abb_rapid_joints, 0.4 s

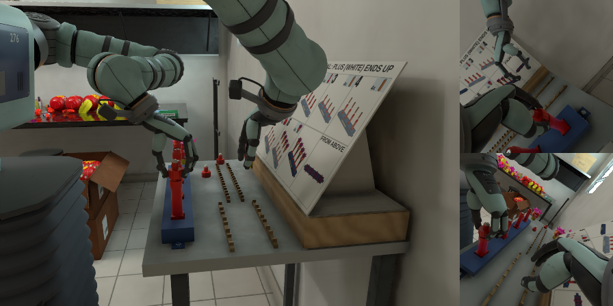R joints 111 43 -121 76 -25 59 92, 520 -72 932, -24 1 -97, 4 100 0, 30, tips 13 18 105, 18 60 105, 4 61 105. L joints 84 24 -78 120 85 -126 151, 389 -44 905, 0 -1 -100, -100 4 0, 22, tips 13 -22 105, 18 -56 106, 3 -56 106. Torso joints 230. Base. Camera 405 -629 1107, 14 95 -28, 99 -15 0
T_ROB_R: MoveAbsJ [110.9,42.7,-121.0,75.6,-25.0,58.9,91.5], vmax, fine, tool0;
T_ROB_R: g_MoveTo 30.5;
T_ROB_R: Set_thumb [13.0,17.6,104.5];
T_ROB_R: Set_index [18.1,60.5,105.3];
T_ROB_R: Set_middle [3.9,60.8,105.4];
T_ROB_L: MoveAbsJ [83.7,24.1,-78.3,119.6,84.7,-125.7,150.6], vmax, fine, tool0;
T_ROB_L: g_MoveTo 21.8;
T_ROB_L: Set_thumb [12.9,-21.6,104.6];
T_ROB_L: Set_index [17.6,-56.0,105.9];
T_ROB_L: Set_middle [3.5,-55.9,105.5];
Set_torso [230.1];
Set_base [0.0,0.0,0.0];

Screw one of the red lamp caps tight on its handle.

T_ROB_R: g_MoveTo 30.3;
T_ROB_R: Set_thumb [13.1,17.0,104.6];
T_ROB_R: Set_index [18.1,60.0,105.4];
T_ROB_R: Set_middle [3.9,60.4,105.4];
T_ROB_L: MoveAbsJ [78.5,28.5,-74.7,122.5,73.5,-112.3,123.6], vmax, fine, tool0;
T_ROB_L: g_MoveTo 5.0;
T_ROB_L: Set_thumb [13.8,-35.0,100.7];
T_ROB_L: Set_index [17.7,-44.6,102.5];
T_ROB_L: Set_middle [3.5,-50.8,103.5];
Set_base [0.0,-0.1,0.0];
